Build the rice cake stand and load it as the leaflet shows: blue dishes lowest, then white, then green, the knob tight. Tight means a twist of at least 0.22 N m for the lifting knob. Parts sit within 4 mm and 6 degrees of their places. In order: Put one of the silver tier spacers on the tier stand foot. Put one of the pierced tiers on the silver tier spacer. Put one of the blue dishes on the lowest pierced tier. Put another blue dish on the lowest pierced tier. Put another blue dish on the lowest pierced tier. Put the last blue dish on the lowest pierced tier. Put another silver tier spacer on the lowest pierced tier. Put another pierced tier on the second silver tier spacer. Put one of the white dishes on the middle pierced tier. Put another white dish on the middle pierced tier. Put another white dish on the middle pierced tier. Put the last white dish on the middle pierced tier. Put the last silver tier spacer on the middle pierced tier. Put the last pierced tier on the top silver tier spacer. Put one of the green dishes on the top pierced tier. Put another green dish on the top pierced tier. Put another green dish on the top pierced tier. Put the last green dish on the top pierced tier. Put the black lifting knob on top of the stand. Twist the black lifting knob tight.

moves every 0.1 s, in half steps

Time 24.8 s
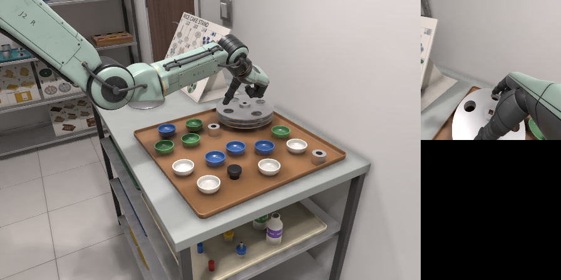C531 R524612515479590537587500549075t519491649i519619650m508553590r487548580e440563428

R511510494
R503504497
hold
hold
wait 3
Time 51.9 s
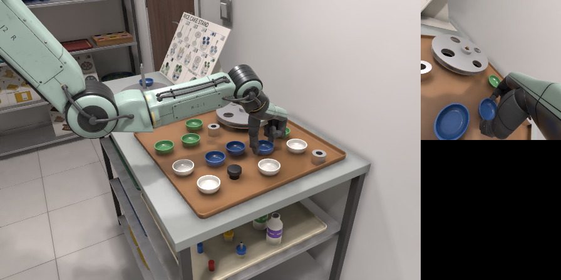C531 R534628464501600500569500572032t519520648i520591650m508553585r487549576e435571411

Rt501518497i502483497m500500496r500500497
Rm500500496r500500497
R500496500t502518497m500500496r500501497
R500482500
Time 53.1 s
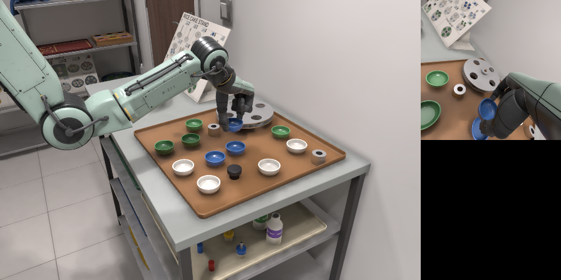C531 R510612473502600500560499580032t519521648i520591650m508554576r486551568e420577410

R400500538500486503500
R401500537501484502500
R401500537501484502500
R400500538500484503500
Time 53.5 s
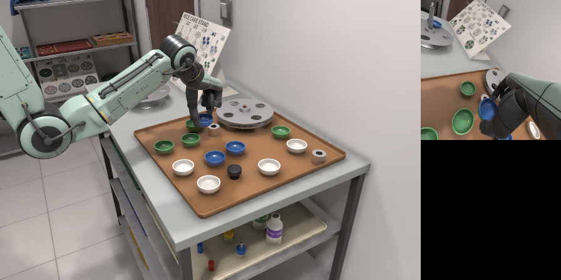C531 R488612481501600501551499586032t519521648i520591650m508554576r486551568e407580407

R400500538500484503500
R401498537501482502500
R400498536501482502500
R400500536501484502500
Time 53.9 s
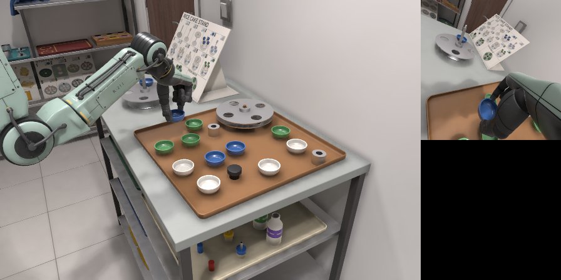C531 R469611488501600501541499591032t519521648i520591650m508554576r486551568e398581403

R403500536501484502500
R403500536500482503500
R401498537500482503500
R404498540501482502500
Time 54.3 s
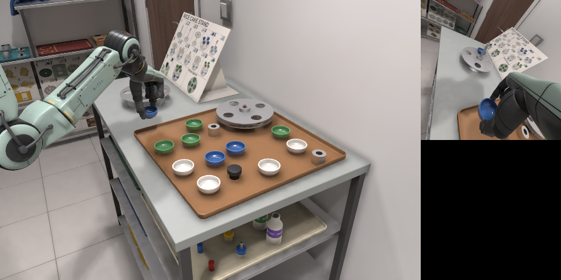C531 R444611497501600500527500596032t519521648i520591650m508554576r486551568e393582400

R405498545501484502500
R412498557501484502500
R424498568501484502500
R438500582503484503500
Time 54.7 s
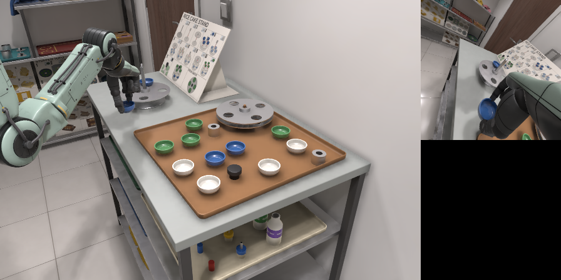C531 R425611509501600500515500599032t519521648i520591650m508554576r486551568e394582403

R454500592503484503500
R471498601501484502500
R485496605501486502500
R494496606501486502500
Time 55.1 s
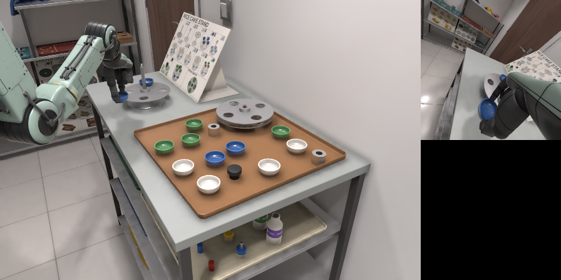C531 R417611530500600500504500600032t519521648i520591650m508554576r486551568e398579421

R498498605501486502500
R498498605503488500500
R498500602503490500500
R500504588503492500500
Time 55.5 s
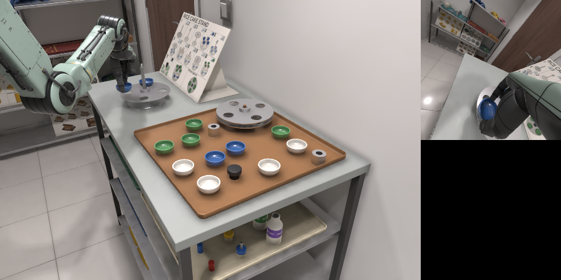C531 R416611553500600500494500600032t519521648i520591650m508554576r486551568e402571441

R500508570503492500500
R500512544
R502512524
R502508509
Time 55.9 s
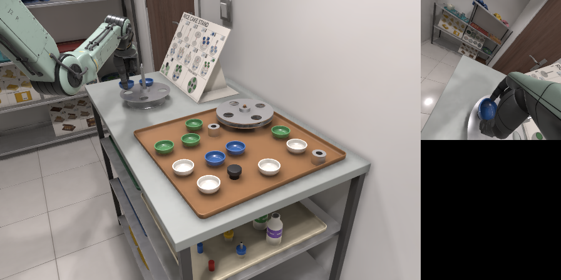C531 R416613563499600500490500600032t519521648i520591650m508554576r486551568e404565451

hold
hold
R503500500502500499500
hold
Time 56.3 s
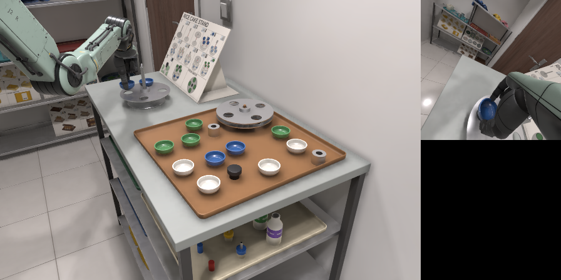C531 R416614564500600501491499600032t519521648i520591650m508554576r486551568e404565450

hold
R500498500
Rt503518497
hold
hold
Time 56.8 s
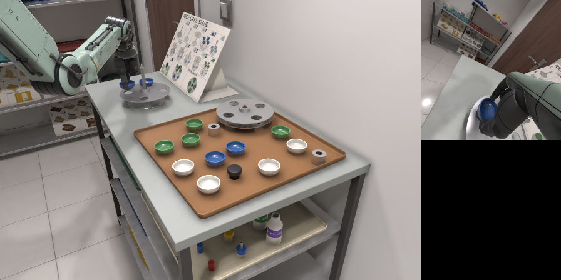C531 R416614564500600501491499600032t520520648i520590650m508554576r486551568e404565450

R499510498
R497522500
R497522500
R500514500
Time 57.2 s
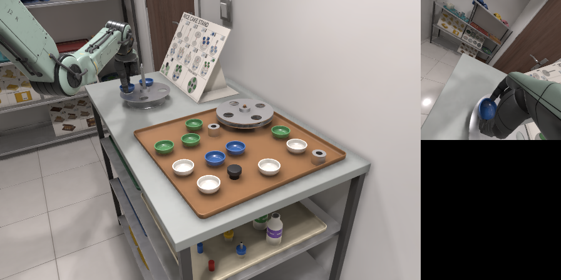C531 R416618564500600501491499600032t520520648i520590650m508554576r486551568e404565450

R500508500
hold
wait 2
Rt501509499i501491499
R500502500t500499500i500499500
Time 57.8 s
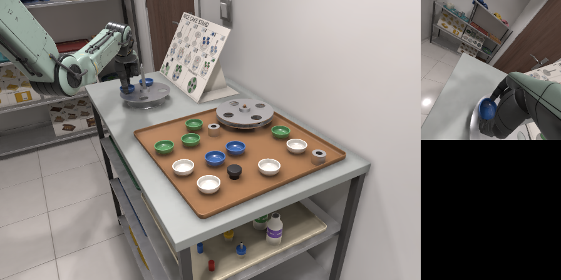C531 R416618564500600501491499600033t520520648i520591650m508554576r486551568e404565450

Ri500501500
hold
Rt501500500i500501500
Rt500499500i500501500
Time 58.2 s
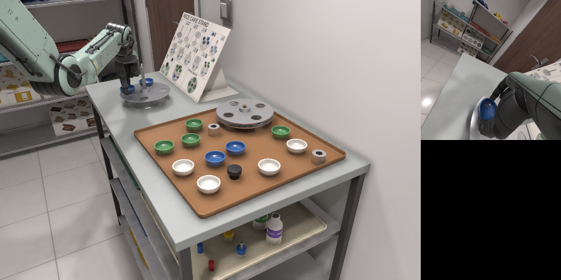C531 R416619564500600501491499600036t521518649i519593650m508554576r486551568e404565450

Rt500496500i500505500m500500501r500500501
R502490499i500504500
R502472499t499494500i500506500m500499505r500498505
R500448500500506500500t499493500i500507500m500499508r500497507
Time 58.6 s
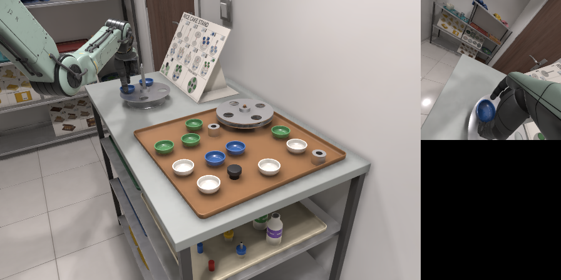C531 R416616564500600501491499600042t520514649i519597650m508553578r487551569e404565450

R500424500501514502500t499491500i500510500m500498509r500497508
R502408496500518503500t500493500m500500507r500499506
R507400489500522503500t500495500m500500505r500500504
R518408478501524502500r500500503
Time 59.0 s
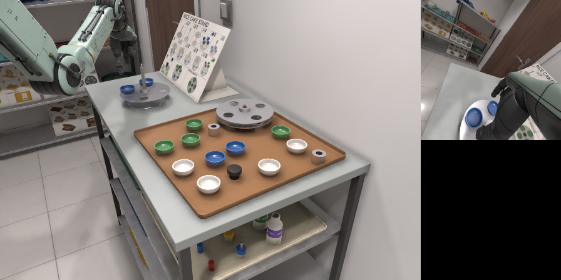C531 R417594562499600503506497600055t520505649i519607650m508552588r487548578e403565451

R530428460501524502500r500500502
R543456442500524503500m500500501
R556482426500526503500
R562504418500530503500
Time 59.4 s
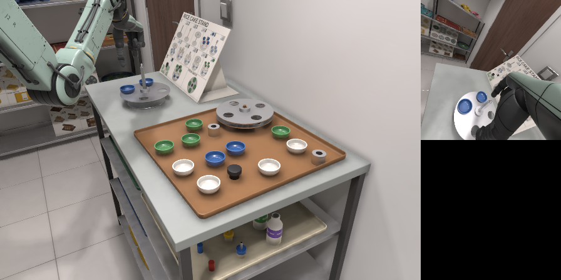C531 R427586549498600505526496596056t520504649i519607650m508552590r487548580e404569444

R561520417500532503500
R559526418500532503500
R561528417500532503500
R561528417501534502500
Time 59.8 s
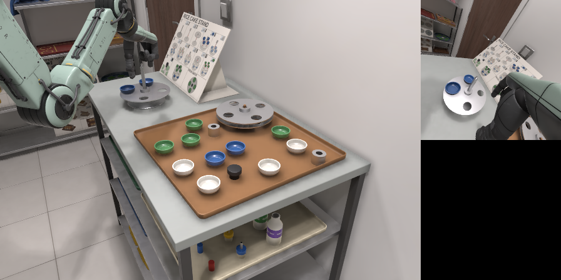C531 R440591531496600507549495587056t520504649i519607650m508552590r487548580e404575429

R561528417501534502500
R561528417501534504500
R561528417500534503500
R559528418501534502500
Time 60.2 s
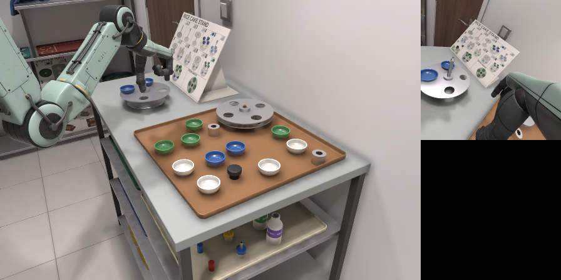C531 R454597513496599510570495572056t520504649i519607650m508552590r487548580e401579416

R559528418501534502500
R559526418501534502500
R561526417501534502500
R561528417500534503500
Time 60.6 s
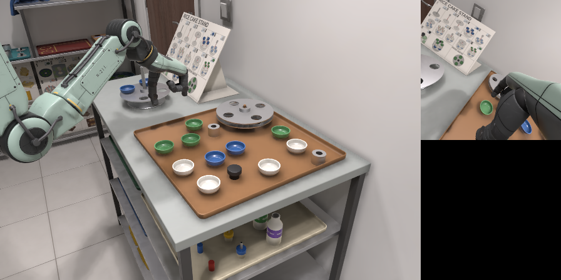C531 R467602495497599513586496551056t520504649i519607650m508552590r487548580e398581406

R559526418500532503500
R559526418501532502500
R559528418501532502500
R559526418500530500500
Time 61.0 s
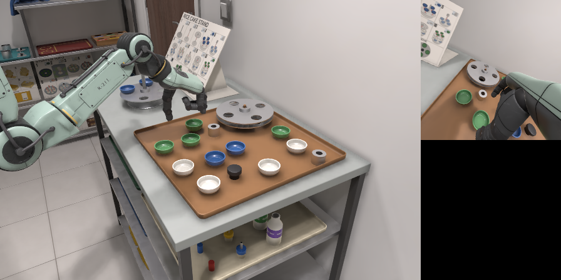C531 R480608477498599516596498529056t520504649i519607650m508552590r487548580e395582400

R559526418500528500500
R559528421501526502500
R556530420500524503500
R553530428498522501500
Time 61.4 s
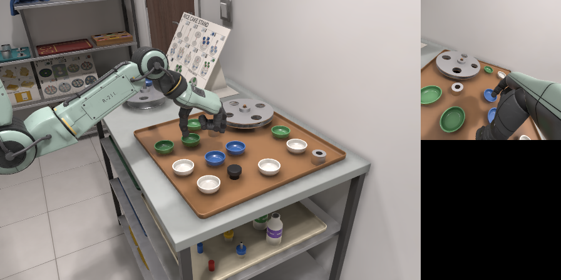C531 R493614459499598517599500511056t520504649i519607650m508552590r487548580e394582398

R544530440499518498500
R530526457499512498500
R517524476500508500500
R507516489
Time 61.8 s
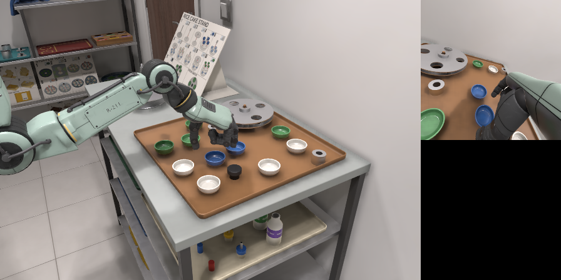C531 R498619452500598518600500502056t520504649i519607650m508552590r487548580e394582398

R502508496497502500500
hold
hold
hold
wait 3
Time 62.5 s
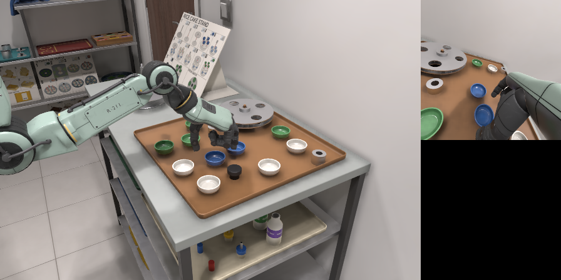C531 R499620451500599517600500502056t520504649i519607650m508552590r487548580e394582398

R498518501502500499500t500504500i500496500
R498536501t500508500i500492500
R497538500t500511500i500489500
R500530500t500511500i500489500
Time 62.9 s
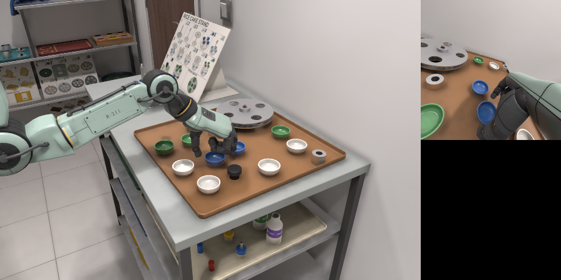C531 R498625451500598517600499502046t520511649i519600650m508552590r487548580e392582397

R500518500t500511500i500489500
Rt500510500i500495500
Rt500502500i500495500
hold
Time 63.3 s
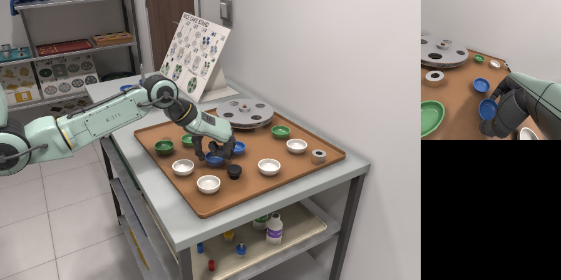C531 R498628451501598518600499502033t520520649i519592650m508552590r487548580e392582397

Rt500506499i501489499m500500497r500501497
Rt501515497i502484497m500500496r500500496
Rt501517497i502484497
Rt501519497i502482497m500500496r500500497
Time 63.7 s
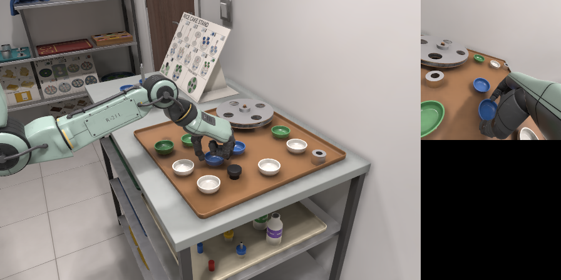C531 R498628451501598517600499502032t520520648i520589650m508552586r487548576e392582397

Rm500500496r500500497
Rm500500496r500500497
R500496500m500500496r500501497
R500482500m500500496r500501497
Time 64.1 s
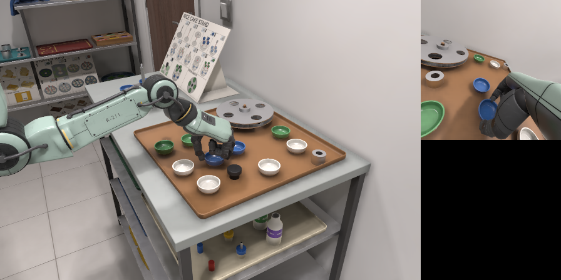C531 R498627451501598517600499502031t519520648i519589650m508552581r487549573e392582397

R498464504
R492448519500496500500m500500497r500501497
R485442538500492500500
R474450563500490500500m500501498r500501498
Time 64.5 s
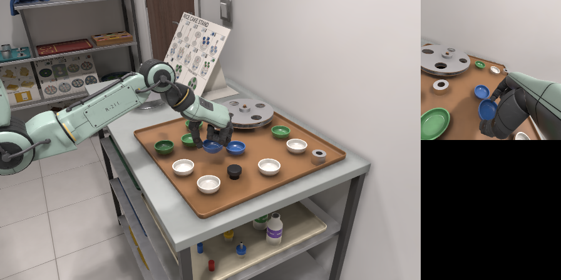C531 R497619454501598518600499504031t519520648i519589650m508552578r486550570e394582398

R465466580500488500500r500501498
R463480590501486502500
R461490591501486502500
R461496591501486502500
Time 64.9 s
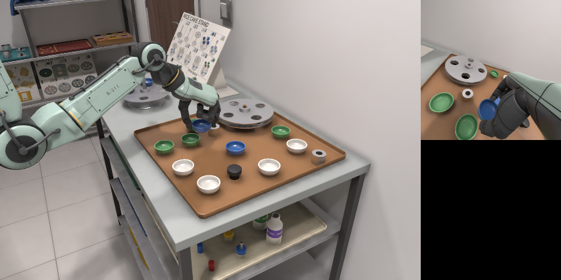C531 R488612474499598517599498514032t519520648i519589650m508553576r486551567e397582402

R461498594501486502500
R462500593500486500500
R461498594500484500500
R461498591501484502500
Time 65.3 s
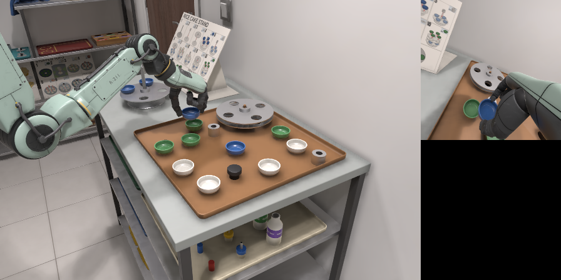C531 R480612495497599517597498525032t519520648i519589650m508553576r486551567e401581409

R461498591501484502500
R461498591501484502500
R462496593501484502500
R462496593503484500500
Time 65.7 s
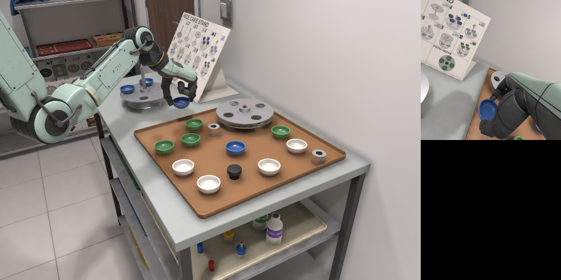C531 R471611516495599516593499536032t519520648i519589650m508553576r486551567e405578420

R461498594503484500500
R460498593500484500500
R461496591500486500500
R462496593503486500500
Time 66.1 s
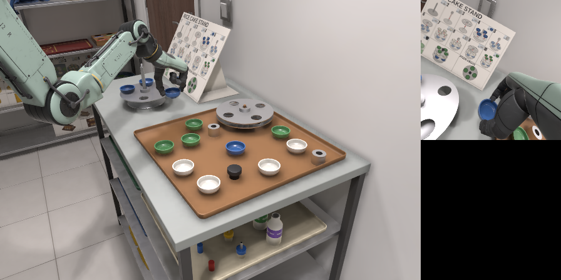C531 R462611536493599515588499547032t519520648i519589650m508553576r486551567e407574433

R462498593503486500500
R463500590503488500500
R464502586501490502500
R470506574500492500500
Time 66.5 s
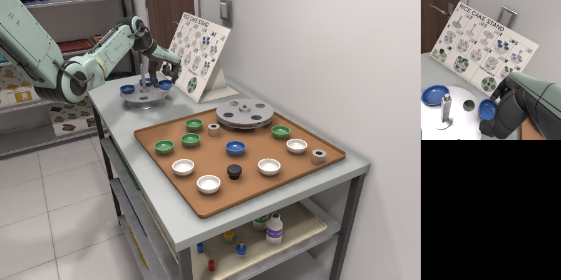C531 R454611556491599514584500555032t519520648i519589650m508553576r486551567e408567447

R476508559502494499500
R485512535503496500500
R494512518503496500500
R499508506
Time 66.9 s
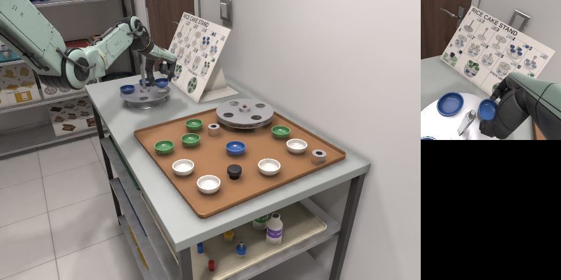C531 R449614566491599514581499558032t519520648i519589650m508553576r486551567e408562454

hold
hold
hold
hold
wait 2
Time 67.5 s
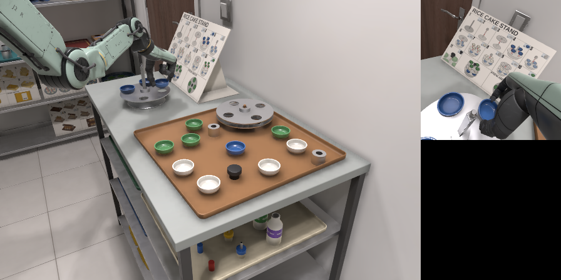C531 R450614566491598515581499558032t519520648i519589650m508553576r486551567e408562454

R498510501
R497520503
R498520501
R500514500
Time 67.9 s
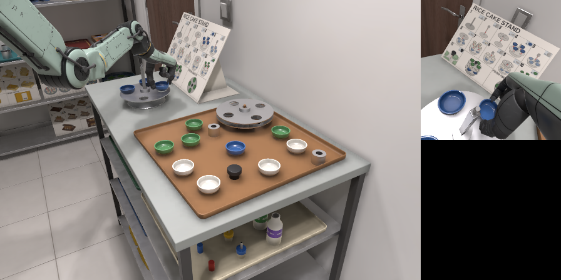C531 R449617566491598515581499558032t519520648i519589650m508553576r486551567e408562454

R500508500
hold
hold
R500500500t501513499i502487498
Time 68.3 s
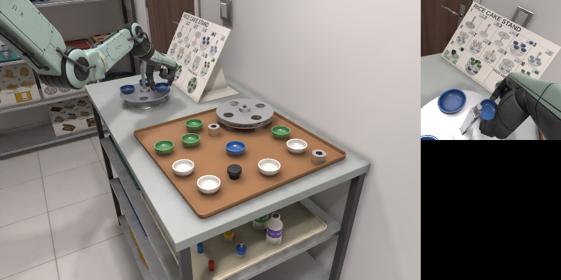C531 R449619566491598515581499558032t519520648i519589650m508553576r486551567e408562454

R500502500t500504500i500496500
Rt500499500i500501500
hold
Rt500499500i500501500
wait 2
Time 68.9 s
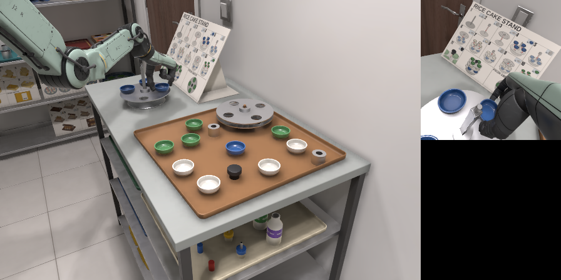C531 R449619566491598515581499558035t519518649i519591650m508553576r486551567e408562454

R502488499t500496500i500504500m500500501r500500501
R502472496t500493500i500508500m500499506r500498506
R515468477t500490500i500512500m500498509
R532476451t500489500i500512500m500499509r500499506
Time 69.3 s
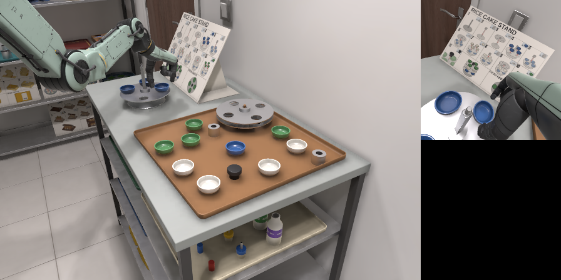C531 R452614563491598515581499558047t519510649i519601650m508552583r486549573e408563452

R545486429i500509500m500500507r500499507
R551494417t500496500
R554502412m500501503r500499504
R556504410r500500502
